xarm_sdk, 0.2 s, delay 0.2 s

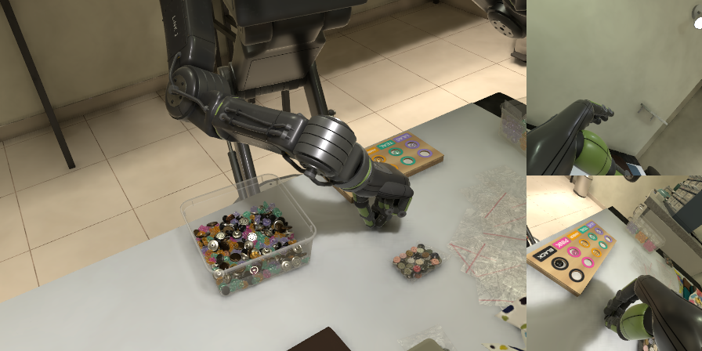R 522 -32 20, 0 -1 -100, -24 97 -1, 0, tips 14 41 125, 24 55 126, 7 51 125, -10 42 58, -22 41 53. L 544 132 390, 38 -92 -11, -91 -35 -22, 96, tips 15 12 123, 21 -106 124, 4 -106 125, -13 -107 122, -28 -104 102. Camera 1066 -311 602, -77 15 -62, 26 96 -9
right.set_servo_cartesian([521.8, -31.9, 19.8, -179.6, 0.0, -166.2])
right.set_gripper_position(0)
right.move_thumb(14.5, 40.6, 124.8)
right.move_index(24.1, 54.5, 126.5)
right.move_middle(6.5, 50.6, 124.8)
right.move_ring(-10.0, 42.1, 58.1)
right.move_little(-21.9, 41.4, 52.6)
left.set_servo_cartesian([543.9, 132.2, 389.7, -117.5, -75.6, -130.8])
left.set_gripper_position(850)
left.move_thumb(15.0, 12.0, 123.1)
left.move_index(21.1, -105.6, 124.2)
left.move_middle(4.0, -106.2, 125.3)
left.move_ring(-12.6, -106.9, 121.5)
left.move_little(-28.1, -104.4, 102.2)

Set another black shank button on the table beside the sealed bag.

right.set_servo_cartesian([521.9, -31.4, 17.4, -179.6, 0.2, -166.1])
right.set_gripper_position(4)
right.move_thumb(16.5, 46.8, 122.7)
right.move_index(22.8, 49.5, 124.8)
right.move_middle(6.3, 48.3, 123.6)
right.move_ring(-10.0, 42.1, 59.1)
right.move_little(-20.9, 40.4, 53.6)
left.set_servo_cartesian([544.0, 132.4, 389.6, -117.5, -75.6, -130.8])
